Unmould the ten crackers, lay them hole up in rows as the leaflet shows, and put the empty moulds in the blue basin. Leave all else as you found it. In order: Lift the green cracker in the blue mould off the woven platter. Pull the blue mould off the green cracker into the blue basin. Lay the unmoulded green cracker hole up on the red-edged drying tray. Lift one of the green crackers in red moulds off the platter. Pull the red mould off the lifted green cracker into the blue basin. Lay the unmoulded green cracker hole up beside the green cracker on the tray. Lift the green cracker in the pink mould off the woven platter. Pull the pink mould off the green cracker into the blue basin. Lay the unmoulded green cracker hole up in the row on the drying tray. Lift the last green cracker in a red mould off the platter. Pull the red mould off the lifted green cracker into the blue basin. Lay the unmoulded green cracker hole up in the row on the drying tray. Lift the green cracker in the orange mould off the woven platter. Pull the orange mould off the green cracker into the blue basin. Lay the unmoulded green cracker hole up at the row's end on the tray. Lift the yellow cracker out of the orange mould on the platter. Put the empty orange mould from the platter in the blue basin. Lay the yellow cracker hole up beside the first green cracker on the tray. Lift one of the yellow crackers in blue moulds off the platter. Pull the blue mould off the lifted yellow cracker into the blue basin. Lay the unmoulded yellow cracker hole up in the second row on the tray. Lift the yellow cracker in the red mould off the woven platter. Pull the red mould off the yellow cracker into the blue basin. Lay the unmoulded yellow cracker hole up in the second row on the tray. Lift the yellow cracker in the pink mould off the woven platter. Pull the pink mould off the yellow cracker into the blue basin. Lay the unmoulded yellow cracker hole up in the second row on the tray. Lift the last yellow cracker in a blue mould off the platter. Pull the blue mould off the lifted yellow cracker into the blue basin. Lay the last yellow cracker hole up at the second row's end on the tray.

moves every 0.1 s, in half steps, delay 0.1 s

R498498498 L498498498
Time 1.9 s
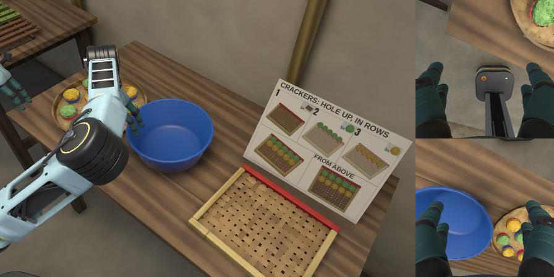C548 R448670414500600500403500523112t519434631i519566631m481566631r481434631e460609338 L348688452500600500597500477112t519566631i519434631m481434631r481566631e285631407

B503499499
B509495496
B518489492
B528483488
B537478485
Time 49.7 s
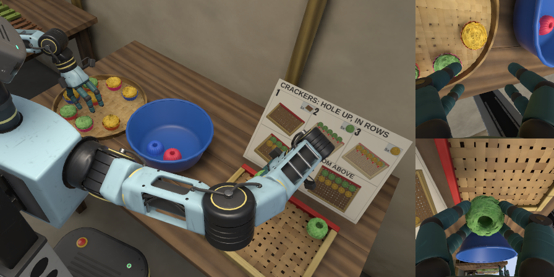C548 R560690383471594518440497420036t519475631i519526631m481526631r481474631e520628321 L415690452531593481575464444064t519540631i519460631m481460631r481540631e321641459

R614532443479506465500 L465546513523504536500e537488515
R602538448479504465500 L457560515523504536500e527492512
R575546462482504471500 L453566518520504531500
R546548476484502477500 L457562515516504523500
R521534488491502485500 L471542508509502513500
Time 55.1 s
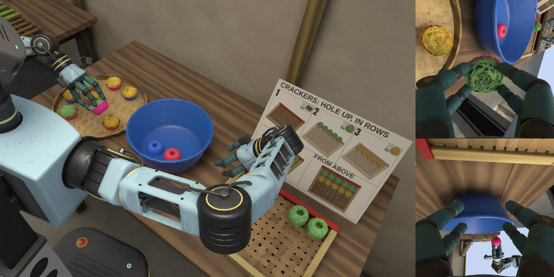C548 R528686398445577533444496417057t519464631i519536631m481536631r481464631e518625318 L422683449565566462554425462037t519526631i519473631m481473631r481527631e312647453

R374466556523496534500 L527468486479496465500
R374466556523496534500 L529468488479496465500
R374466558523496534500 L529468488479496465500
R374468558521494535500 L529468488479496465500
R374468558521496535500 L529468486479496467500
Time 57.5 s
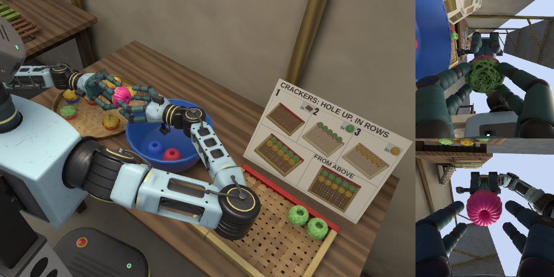C548 R455666434411509545455500411057t519464631i519536631m481536631r481464631e527653336 L443667439589492454493400504037t519526631i519473631m481473631r481527631e319670451

hold
R477500510t500505500i500495500m500495500r500505500
R457502517
R457500517t500505500i500495500m500495500r500505500
R475500510t500505500i500495500m500495500r500505500
Rt499500500i500495500m500498500r500505500
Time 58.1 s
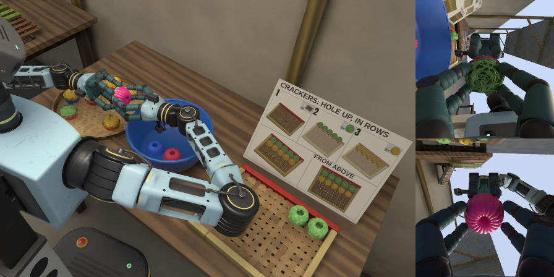C548 R450666436411509545455500411049t519468631i519532631m481532631r481468631e527657340 L443667439589492454493400504037t519526631i519473631m481473631r481527631e319670451

Rt500501500i500498500m500497500r500502500
Rt500505499i500493498m500492498r500507499
Rt500509498i500488497m500487497r500512497
Rt500510498i500486497m500486497r500514497
Li501512497m501512497r501489497
Li501512497m501512497r501489497
Li501512497m501512497r501489497
R500498498 Li501512497m501512497r501489497
R502498496 Li501512497m501512497r501489497
R513498491 Li501512497m501512497r501489497
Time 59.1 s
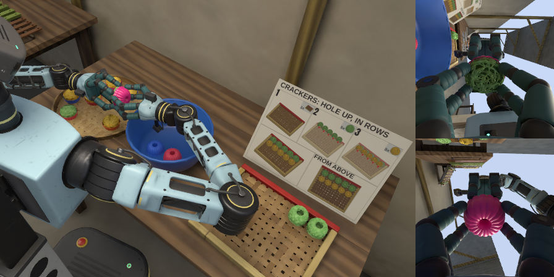C548 R449666436411509545455500411045t519469630i519530631m481530631r481470631e527657341 L443667440589492454492400504037t519526630i519473631m481473631r481527631e319670451

R529498484500500498500 Li501512497m501512497r501489497
R543502483495500490500 Li501512497m501512497r501489498
R545508489490500481500 Li501512497m501512497r501489498
R538516499486500471500 Li501512497m501512497r501489498
R531522510483500463500 Li501512497m501512497r501488497
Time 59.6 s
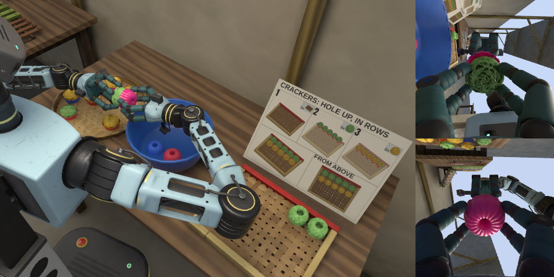C548 R455667434412514545454500411044t519469630i519530631m481530631r481470631e527653337 L443667439589492454493400504037t519526630i519473631m481473631r481527631e319670451

R525526516481500459500 Li501512497m501512497r501488497
R523528518479500457500 Li501512497m502512497r502488497
R521528518477500456500e507500542 Li502512497m502512497r502489497
R523528518479500456500 Li502512497m502512497r502489497
R524528520479502456500 Li502512497m502512497r502489497
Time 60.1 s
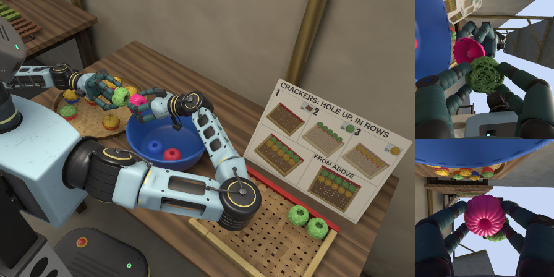C548 R461673437420543540455500411044t519469630i519530631m481530631r481470631e528653342 L443667439589492454493400504037t519526630i519473631m481473631r481527631e319670451

R524528520479502456500 Lt499493499i502512497m502512497r502489497
R522528520479502456500 Li502512497m502512497r502489497
R521528518479500456500 Li502512497m502512497r502489497
R519530519479500456500 Li502512497m502512497r502489497
R519530519479500456500 Li502512497m502512497r502489497
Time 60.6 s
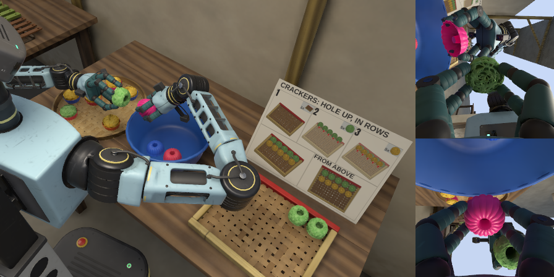C548 R467680441438572531455500411044t519469630i519530631m481530631r481470631e528653354 L443667439589492454493400504037t519526631i519473631m481473631r481527631e319670451

R519530519479500456500 Li502512497m502512497r502489497
R519528519479500456500 Li502512497m502512497r502489497
R520530521479500456500 Li502512497m502512497r502489497
R520532521479500456500 Li502512497m502512497r502489497
R520548521479500456500 Li502512497m502512497r502489497
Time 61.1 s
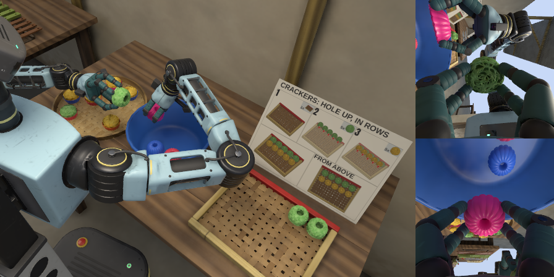C548 R472687445464592518455500411044t519469630i519530631m481530631r481470631e526652369 L443667439589492454493400504037t519526631i519473631m481473631r481527631e319670451

R519570519479500456500 Li502512497m502512497r502489497
R517596517481500459500 Li502512497m502512497r502489497
R515616515483500465500 Li502512497m502512497r502489497
R511620509488500475500 Li502512497m502512497r502489497
R506610504493500485500 Li502512497m502512497r502489498
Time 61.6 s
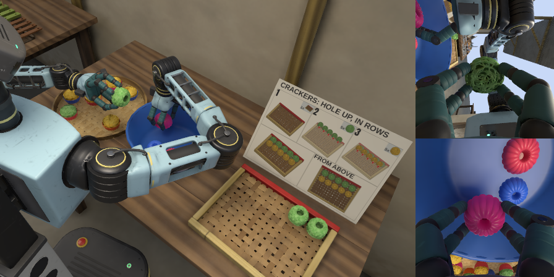C548 R477703450493600503455500411044t519469630i519530631m481530631r481470631e520654382 L443667439589492454493400504037t519526631i519473631m481473631r481527630e319670451

R502582500 Li502512497m502512497r502489498
R500552498 Li502512497m502512497r502489498
R500526498 Li502512497m502512497r502489497
Li502512497m502512497r502489497
R498504498 Li502512497m502512497r502489497
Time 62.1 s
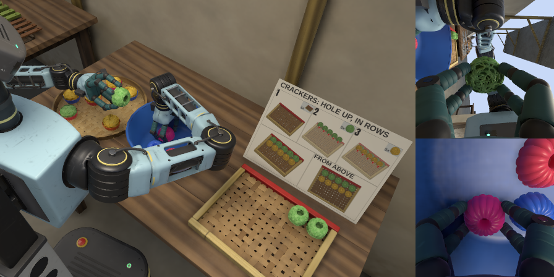C548 R478719450500600500455500411044t519469630i519530631m481530631r481470631e518659385 L443667439589492454493400504037t519526631i519473631m481473631r481527631e319670451

Li502512497m502512497r502489497
Li502512497m502512497r502489497
Li502512497m502512497r502489497
Rt499506499i500490498m500490498r500510498 Li502512497m502512497r502489497
R500498498t500502500i500497500m500497500r500503500 Li502512497m502512497r502489497
R500494498t500499500i500501500m500501500r500499500 Li502512497m502512497r502489497
R500486498t500497500i500503500m500503500r500497500 Li502512497m502512497r502489497
R500470498t500496500i500503500m500503500r500496500 Li502512497m502512497r502489497
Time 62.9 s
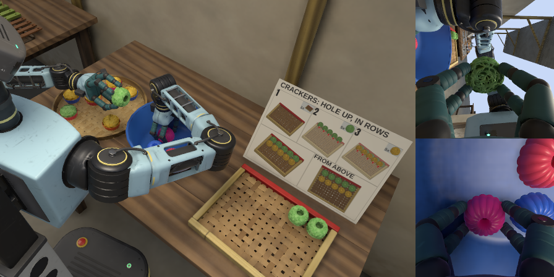C548 R478719450500600500455500411046t519468631i519531631m481531631r481469631e518660385 L443667439589492454493400504037t519526631i519473631m481473631r481527631e319670451

R500442496502500502500 Li502512497m502512497r502489498
R498418496505500508500t500499500i500503500m500503500e512466493 Li502512497m502512497r502489498
R497410492509500517500m500502500r500498500 Li502512497m502512497r502489497
R495418490514500527500 Li502512497m502512497r502489497
R493430488517500537500 Li502512497m502512497r502489497
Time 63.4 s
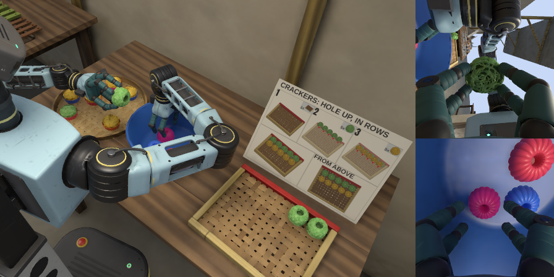C548 R478708450496600502455500411053t519465631i519534631m481535631r481466631e520655383 L443667440589491454492400504037t519526631i519473631m481473631r481527631e319670451

R493438488519500541500 Li502512497m502512497r502489497
R493442486521500543500 Li502512497m502512497r502489497
R491444485521500544500 Li502512497m502512497r502489497
R487446481521500544500 Li501512497m502512497r502489497
R480450477521500544500 Li501512497m502512497r502489497
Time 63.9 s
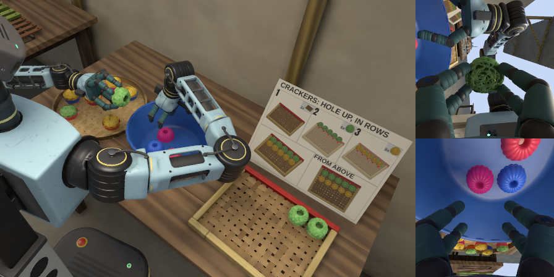C548 R476694448469594516454500411054t519465631i519535631m481535631r481465631e525653370 L443667439589492454493400504037t519526631i519473631m481473631r481527631e319670451

R476454474521500543500 Li501512497m502512497r502489497
R472456472521500543500 Li501512497m501512497r501489498
R470456470521500543500 Li501512497m501512497r501489498
R470456470521500544500 Li501512497m501512497r501489497
R472458470521500544500 Li501512497m501512497r501489497
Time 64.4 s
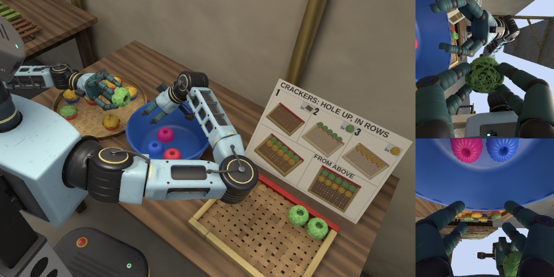C548 R470684443442576530454500411054t519465631i519535631m481535631r481465631e528654356 L443667439589492454493400504037t519526631i519473631m481473631r481527631e319670451

R472458470521498544500 Li501512497m501512497r501489497
R470458470521498543500 Li501512497m501512497r501489497
R470458472521500543500 Li501512497m501512497r501489497
R470458472521500543500 Li501512497m501512497r501489497
R470460472521500544500 Li501512497m501512497r501489497
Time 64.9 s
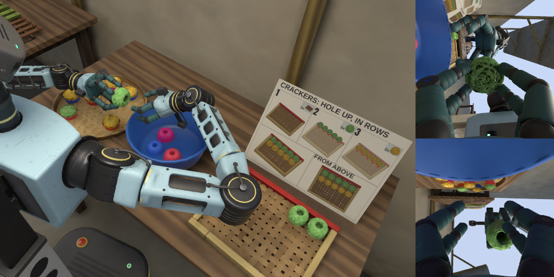C548 R463674437422549540455500411054t519465631i519535631m481535631r481465631e528652342 L443667439589492454493400504037t519526631i519473631m481473631r481527631e319670451

R468462474521500544500 Li501512497m501512497r501489497
R466468481521500543500 Li501512497m501512497r501489498
R469480490519500537500 Lt500492498i501512497m501512497r501489498
R472490498514500529500 Li501512497m501512497r501489497
R480496502509500517500 Li501512497m501512497r501489497
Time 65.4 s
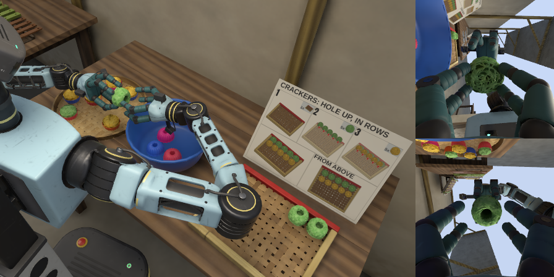C548 R457666433412517545454500411054t519465631i519535631m481535631r481465631e527651335 L443667439589492454493400504037t519526631i519473631m481473631r481527631e319670451

Li501512497m501512497r501489497
Li501512497m501512497r501489497
R498500498 Lt499493498i501512497m501512497r501489497
Li501512497m501512497r501489498
Li501512497m502512497r502489498
R488500505t499505501i500495500m500495500r500505500 Li501512497m502512497r502489497
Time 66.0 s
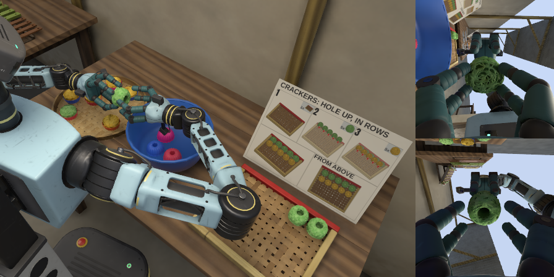C548 R454666434411509546454500411054t519465631i519535631m481535631r481465631e527653336 L443667439589492454493400504037t519526631i519473631m481473631r481527631e319670451

R467502515 Li501512497m501512497r501489497
R457504519t500505500i500495500m500495500r500505500 Li501512497m501512497r501489497
Rt500505500i500495500m500495500r500505500 Li501512497m501512497r501489497
R484500505500500500500t500505500i500495500m500495500r500505500 Li501512497m501512497r501489497
Rt499500500i500495500m500495500r500505500 Li501512497m501512497r501489497
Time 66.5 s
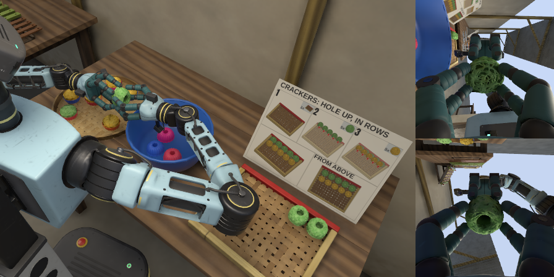C548 R449666436411509545455500411043t519471631i519530631m481530631r481470631e527657341 L443667440589492454493400504037t518526631i519473631m481473631r481527631e319670451

Rt500499500i500498500m500500499r500501500 Li501512497m501512497r501489497
Rt500505499i500495499m500495499r500505499 Li501512497m501512497r501489497
Rt500509498i500491498m500490498r500510498 Li501512497m501512497r501489497
Rt500511497i500487496m500486497r500515496 Li501512497m501512497r501489498
Rt500510498 Li501512497m501512497r501489498
Rt500508498i500489497m500489497r500511497 Li501512497m501512497r501489498
Rt500509498i500487497m500487497r500513497 Lt500495499i501507498m501507498r501493498
Lt500498500i500502500m500503500r500498500
R500500498t500507499i500489498m500490498r500511498 L496500500t500501500i500499500m500499500r500501500
R510500493500500498500t500508498i500488497m500488497r500512497 L488500505502500502500t500503500i500497500m500497500r500503500
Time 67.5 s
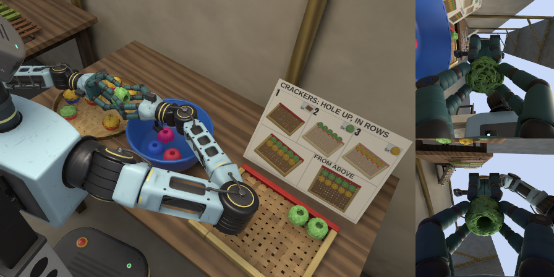C548 R449666436411509545455500411037t519473631i519526631m481527631r481473631e527657341 L443667439589491454492400504038t519527631i519472631m481472631r481527631e319670451

R525502486498500496500i500487497r500513497 L477500510504500506500t500505500i500495500m500495500r500505500
R556506472493502488500t499507499i500489498m500490498r500511498 L461500517509500513500t500512500i500489500m500488500r500512500
R583514458486504479500t499505499i500491498m500492498r500509498 L452502522514502523500m500490500
R602520450482504471500m500491498 L446508524520504531500r500507500
R612524445479504467500t500507499i500489497m500489498r500511497 L446514526523504536500r500503500
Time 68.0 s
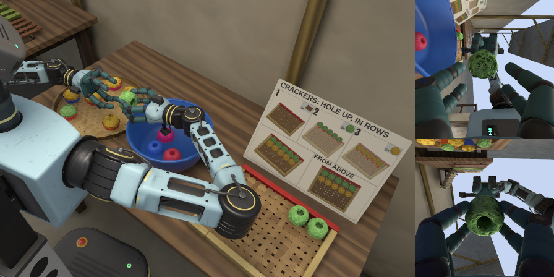C548 R457668433412515546453499411037t519473631i519527631m481527631r481473631e527651335 L438667442589499454499400500058t519538631i519463631m481463631r481537631e314665450

R618524445477504466500t500508499i500488497m500488497r500512497 L448520526525504538500
R620524445477504466500i500487497m500487497r500513497e478446448 L448524526525504538500
R620524445477504466500i500487496e477454456 L450526526525504538500
R620526445477504466500t499508498e479464465 L450526526523504538500
R620528445477504466500 L450528526523504540500
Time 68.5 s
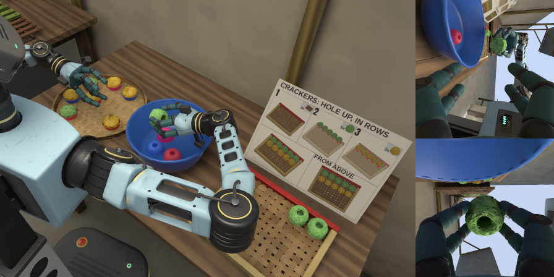C548 R481673422421542544450497413036t519474631i519526631m481527631r481473631e523636322 L427672448584530454525405482063t519540631i519460631m481460631r481540631e308653449

R620526445477504464500 L450528526525504540500
R620526445475504464500 L450528526525506540500
R620526445475504464500 L452526524525506538500
R618528445475504466500 L452528524525504538500
R620528445477506464500 L452528524525504538500
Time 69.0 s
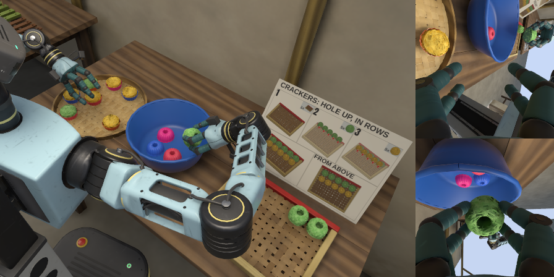C548 R507680410436567538446496416036t519474631i519526631m481527631r481473631e519630318 L416679454569560460549420465063t519540631i519460631m481460631r481540631e306648449

R618528445477506464500 L450528524525504538500
R618528445477504464500 L450528524525504538500
R618528447477504464500 L452528524525504540500
R620528447477504464500 L452528524523504540500e513482513
R620528447475506464500 L452528524523506540500
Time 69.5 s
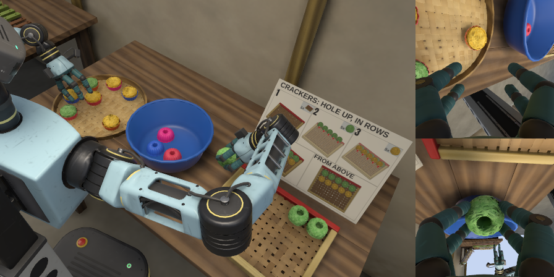C548 R532686399455585527443496418036t519474631i519526631m481527631r481473631e519628318 L406686459549582471567443451063t519540631i519460631m481460631r481540631e307646449

R618528445475506464500 L452528524525506538500
R618528445477506464500e511520513 L452530524525504538500
R616530445477504464500 L452532524525504538500
R612534449477504464500 L448546524525504538500
R603540454477504464500 L444562526525504538500
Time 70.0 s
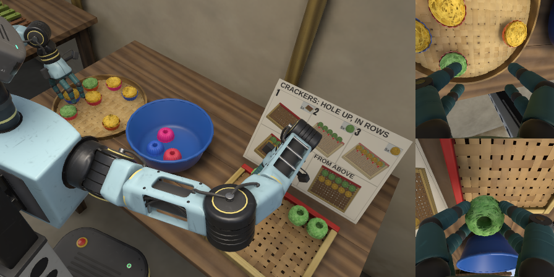C548 R558692387479597514439498421036t519474631i519526631m481527631r481473631e521630321 L395692465523596486577473442063t519540631i519460631m481460631r481540631e309644451

R576546466479504467500 L448568524521504533500
R546548478484504475500 L455562519516504527500
R521534488491502483500 L471542512
L484522505
R500506498t500506498i500489497m500489497r500511497 L494506500502500502500
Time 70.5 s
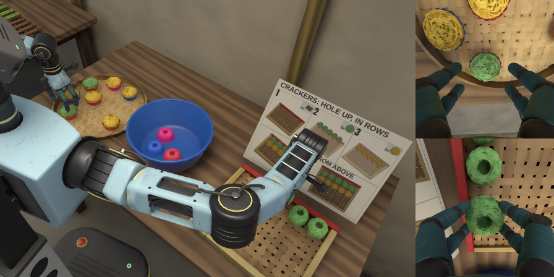C548 R574702380498600501436499423036t519474631i519526631m481527631r481473631e523634324 L385705470501600499578499438063t519540631i519460631m481460631r481540631e310646452

Rt500505499i500491498m500491498r500509498
L498500498
hold
R498506500m500492498r500509498 L500508498t500495500i500505500m500505500r500495500
R498518500 L502522496
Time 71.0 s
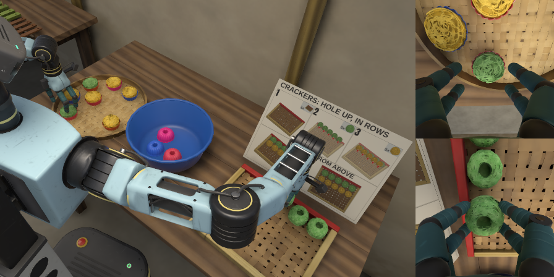C548 R574703380500600500436500423037t519473631i519526631m481527631r481473631e523634324 L385706471500600500578500438063t519540631i519460631m481460631r481540631e310646452

R498532498 L504536494t500495500i500505500m500505500r500495500
R498544498 L504544496t500495500i500505500m500505500r500495500
R498544498 L502540496t500495500i500505500m500505500r500495500
R498534500 Lt500495500i500505500m500505500r500495500
R496522500 L498510498t500495500i500505500m500505500r500495500
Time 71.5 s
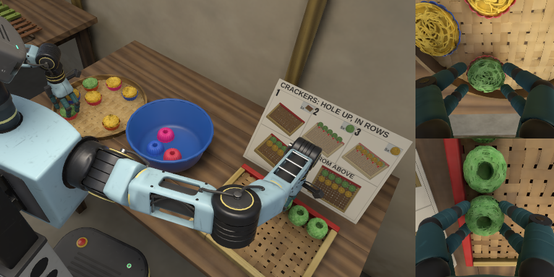C548 R574710380500600500436500423037t519473631i519526631m481527631r481473631e524636325 L386713470500600500578500438047t519531631i519468631m481468631r481532631e311648453

R496514498 Lt500495500i500505500m500505500r500495500
R498510498 Lt500496500i500505500m500505500r500495500
R498508498 Lt500500501i500501500m500501500r500499500
Lt500497500i500506499m500506499r500494499
Lt500493498i500511497m500511497r500489497
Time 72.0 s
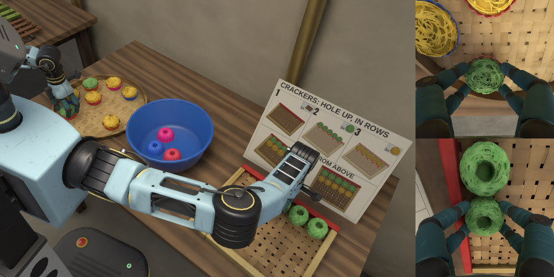C548 R574714380500600500436500423037t519473631i519526631m481527631r481473631e524637325 L386713470500600500578500438042t519528631i519470631m481471631r481529631e311648453

Lt500491498i500514497m500514497r500486497
Lt500492498m500513497
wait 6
R498496498t500503500i500496499m500496499r500505499 L498486498
R498492498t501500500i500501500m500499500r500501500 L498468498498500496500
R498484498t500498500i500502500m500502500r500498500 L502440498493498486500
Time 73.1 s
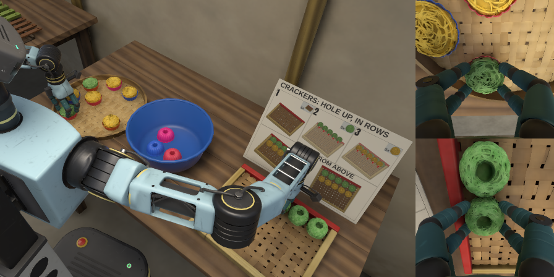C548 R574714380500600500436500423037t519473631i519527631m481527631r481473631e524637325 L386713470500600500578500438038t519527631i519472631m481473631r481527631e311648453

R496472500502500502500t500496500i500504500m500504500r500496500 L508420493486498479500t500495499i500508499m500508499r500493499
R488448503507500510500t499491500i500509500m500509500r500491500 L519420489482496471500m500509498r500492498
R475428508511498519500 L529432484479496467500t500494499i500510498m500510498r500490498
R447426520516496527500m500505500 L537446479477496464500t499493498i500512497m500512497r500489497
R418436534520496531500i500502500 L541452479477496464500t499492498i500513497r500488497
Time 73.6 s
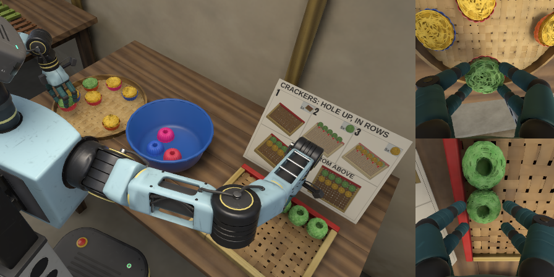C548 R572707381496600503437500423053t519465631i519534631m481535631r481466631e523635324 L389699468515598491578483440038t519527631i519472631m481473631r481527631e308645450

R395450544523494534500r500499500 L542458477477496464500
R383458549523494536500 L544462475477496464500
R379462549523494536500 L546466472477496464500e496498496
R378462551523496536500 L550468472477496464500
R377462549523496536500 L550468472477496464500
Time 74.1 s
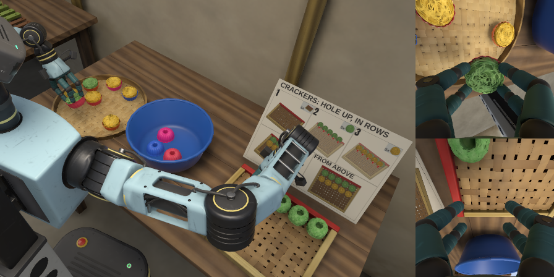C548 R552696390473595518440498420057t519463631i519536631m481536631r481464631e521629321 L399690463539589476571454447038t519526631i519472631m481473631r481527631e306645448

R378462551523496538500 L550470472477496464500
R376462552523494538500 L550470472477496464500
R376464552523494538500 L550470472477496464500
R376464552525494536500 L550468472477496462500
R378464551525496536500 L550470470477496462500
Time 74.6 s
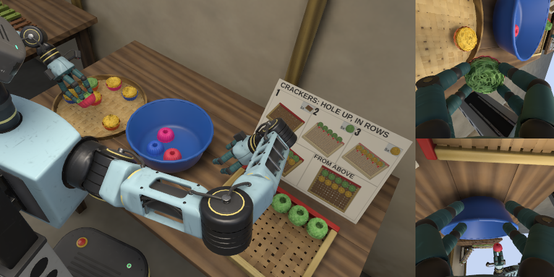C548 R527688401450581530444496417057t519463631i519536631m481536631r481464631e519628318 L410683457561571464558429459038t519526631i519472631m481473631r481527631e306647448

R378462551523496536500 L550470470477496464500
R378462553523496538500 L552470470477496464500
R376464554523494538500 L552470470477496464500
R376464552525494538500 L552470472477496464500
R376464552525494536500 L550470470477496464500
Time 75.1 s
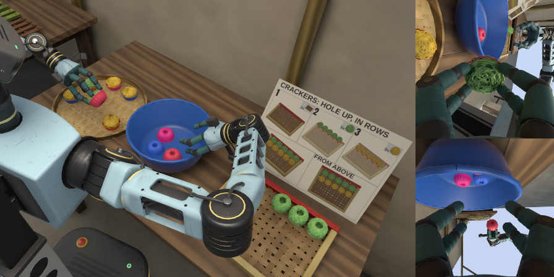C548 R501680413431560540448496415057t519463631i519536631m481536631r481464631e520630319 L422676451577546456537411474038t519526631i519472631m481473631r481527631e307650449

R376464552525496536500 L550470470477496464500
R376464552523496536500 L552470470477496464500e521536510
R376464552523496536500 L552472470477496464500e525542510
R378464551523496536500 L554478470477496464500e533552510
R380464551523496534500 L554484470477496464500e539564507
